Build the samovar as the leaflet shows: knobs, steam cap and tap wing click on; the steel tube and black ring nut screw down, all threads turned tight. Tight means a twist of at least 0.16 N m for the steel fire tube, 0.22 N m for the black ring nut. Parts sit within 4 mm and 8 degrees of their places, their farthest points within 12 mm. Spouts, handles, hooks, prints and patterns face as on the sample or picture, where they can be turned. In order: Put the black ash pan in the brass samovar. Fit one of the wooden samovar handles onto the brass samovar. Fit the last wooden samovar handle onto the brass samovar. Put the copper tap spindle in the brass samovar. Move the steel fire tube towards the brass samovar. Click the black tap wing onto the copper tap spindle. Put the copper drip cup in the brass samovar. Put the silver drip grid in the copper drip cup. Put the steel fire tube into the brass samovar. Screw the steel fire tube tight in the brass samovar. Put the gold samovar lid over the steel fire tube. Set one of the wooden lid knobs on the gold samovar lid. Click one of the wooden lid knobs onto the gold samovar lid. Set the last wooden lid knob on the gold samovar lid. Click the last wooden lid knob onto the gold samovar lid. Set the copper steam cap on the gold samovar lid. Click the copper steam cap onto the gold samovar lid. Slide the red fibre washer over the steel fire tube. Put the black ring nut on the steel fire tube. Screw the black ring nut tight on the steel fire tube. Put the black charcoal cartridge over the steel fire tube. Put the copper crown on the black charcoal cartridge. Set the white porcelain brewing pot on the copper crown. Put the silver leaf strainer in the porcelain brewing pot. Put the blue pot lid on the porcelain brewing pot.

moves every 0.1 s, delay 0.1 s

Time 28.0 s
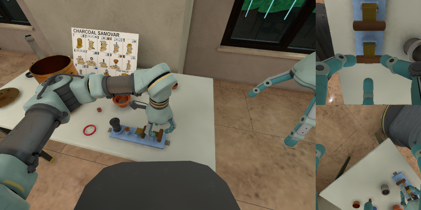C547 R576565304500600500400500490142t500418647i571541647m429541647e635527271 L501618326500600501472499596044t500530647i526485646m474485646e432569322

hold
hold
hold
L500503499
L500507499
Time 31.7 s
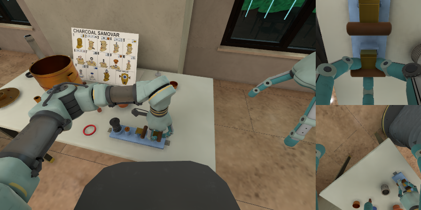C547 R576565304500600500400500490142t500418647i571541647m429541647e634527271 L501628326499600499472500596024t500520646i517490646m483490646e432575321

L499479499e503490503
L500481499
L499486499t500483492i481513489m519511490
L499491499t500481490i479514486m521513487
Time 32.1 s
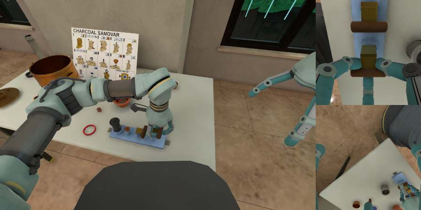C547 R576565304500600500400500490142t500418647i571541647m429541647e634527271 L501621326499600499472500596024t500520646i517490646m483490646e432572322

L499496499t500479489i477516484m523514485
hold
hold
L499496499500501500500
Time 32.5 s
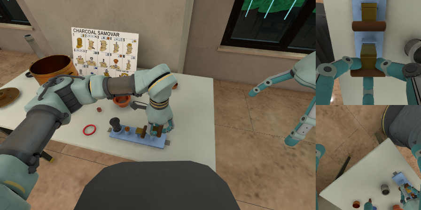C547 R576565304500600500400500490142t500418647i571541647m429541647e634527271 L501619326499600499472500596023t500520646i517490646m484490645e432570322

L499493499500503500500
L499487499500507500500
L499482499500511500500
L499476499501515500500
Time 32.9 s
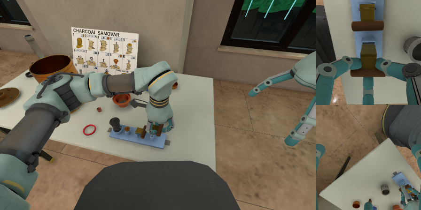C547 R576565304500600500400500490142t500418647i571541647m429541647e634527271 L501617326499600499477500597023t500520646i517490646m484490645e432569322

L499472499500517500500
L499470499500519500500t500485493i483512490m516510492
L499469499500520500500i484512490m515509492
L499470499500521500500
